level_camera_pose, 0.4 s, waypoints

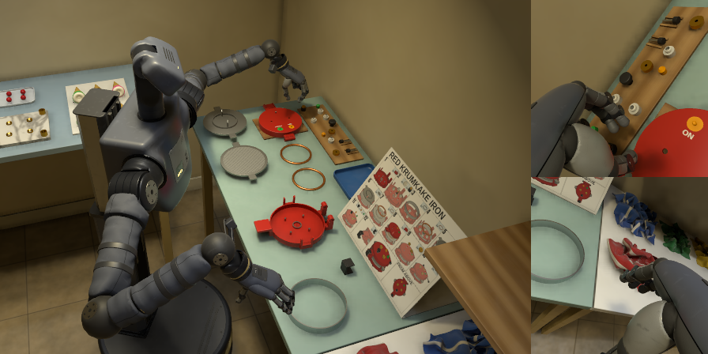R 37 1082 787, 0 100 0, 100 0 -1, 96, tips 15 -12 123, 21 106 124, 4 106 125, -13 107 122, -28 104 102. L 157 1179 1826, -1 100 -1, -100 0 9, 28, tips 15 -26 124, 23 -69 125, 7 -69 124, -10 -40 66, -22 -39 59. Base. Camera 1295, 2 66 75, 100 -4 0
R509771447500600500600500499096t500500500i500500500m500500500r500500500l500500500 L539795707499600499400500509028t500500500i500500500m500500500r500500500l500500500 B500500500

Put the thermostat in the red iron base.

L552806727500600500400500505032t499502501i500498500m500498501r500500501
